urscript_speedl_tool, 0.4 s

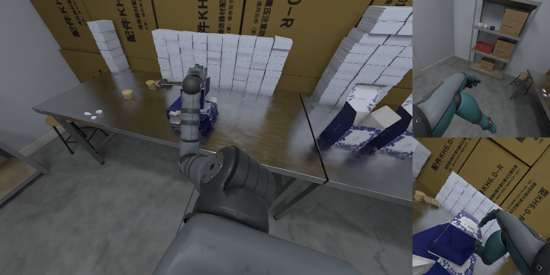R -54 298 619, 0 81 59, 5 -59 81, 67, tips 17 28 117, 21 81 125, 4 139 114, -16 134 108, -35 118 92. L -397 236 -19, -26 66 71, 95 3 32, 96, tips 15 12 123, 21 -106 124, 4 -106 125, -13 -107 122, -28 -104 102. Camera 545, 0 72 69, 100 0 0

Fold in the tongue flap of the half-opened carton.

speedl(in_tool([0.026, 0.041, 0.131, 0.14, -0.09, 0.16]), a=5) # right
rq_move(77) # right
set_thumb([0.000, 0.000, 0.000]) # right
set_index([0.000, 0.000, 0.000]) # right
set_middle([0.000, 0.000, 0.000]) # right
set_ring([0.000, 0.000, 0.000]) # right
set_little([0.000, 0.000, 0.000]) # right
speedl(in_tool([0.000, 0.001, -0.001, 0.00, 0.00, 0.00]), a=5) # left
rq_move(0) # left
set_thumb([0.000, 0.000, 0.000]) # left
set_index([0.000, 0.000, 0.000]) # left
set_middle([0.000, 0.000, 0.000]) # left
set_ring([0.000, 0.000, 0.000]) # left
set_little([0.000, 0.000, 0.000]) # left
